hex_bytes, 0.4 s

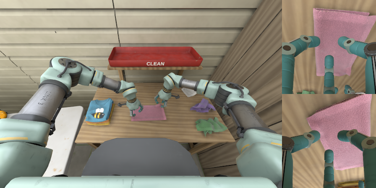R 160 612 445, -10 99 -1, -72 -8 -69, 36, tips 0 -26 147, 22 13 147, -23 13 147. L -38 610 370, 12 99 3, -60 5 80, 36, tips 0 26 147, 23 -13 147, -23 -13 147. Base. Head 0 48. Camera 701, 0 75 66, 100 0 0

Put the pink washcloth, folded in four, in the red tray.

79C8588058667CD5BEC038008008008008008008008008008296BD8097B38296D4BF2800800800800800800800800800800800800800800
